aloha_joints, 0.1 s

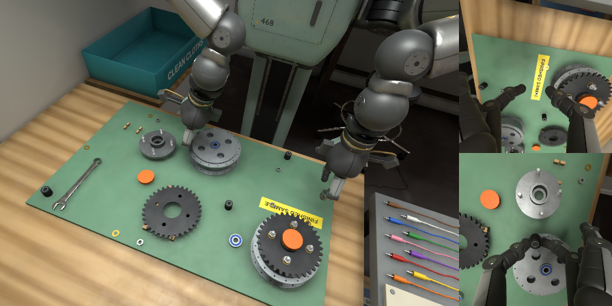R joints 118 19 -124 120 -72 14 -11, 425 -162 104, -3 -26 -96, -97 -23 9, 14, tips 0 -17 144, 23 79 145, 0 14 146, -23 82 144. L joints 124 40 -125 119 -67 17 -10, 464 209 144, -1 0 -100, 100 9 -1, 32, tips 0 26 145, 23 -103 129, 0 -24 146, -23 -100 132. Torso joints 692. Base. Camera 869 66 626, -64 -15 -76, -34 94 10
[2.161, 0.692, -2.183, 2.085, -1.172, 0.291, -0.173, 0.25, 0.000, 0.026, 0.145, 0.023, -0.103, 0.129, 0.000, -0.024, 0.146, -0.023, -0.100, 0.132, 2.052, 0.325, -2.156, 2.093, -1.262, 0.245, -0.188, 0.11, 0.000, -0.017, 0.144, 0.023, 0.079, 0.145, 0.000, 0.014, 0.146, -0.023, 0.082, 0.144, 0.692, 0.000, 0.000, 0.000]

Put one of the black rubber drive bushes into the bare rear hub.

[2.161, 0.691, -2.182, 2.085, -1.171, 0.290, -0.172, 0.25, 0.000, 0.027, 0.144, 0.023, -0.103, 0.129, 0.000, -0.024, 0.146, -0.023, -0.104, 0.128, 2.047, 0.189, -2.135, 2.050, -1.260, 0.296, 0.014, 0.00, 0.000, 0.001, 0.137, 0.023, 0.080, 0.145, 0.000, -0.012, 0.132, -0.023, 0.082, 0.144, 0.692, 0.000, 0.000, 0.000]
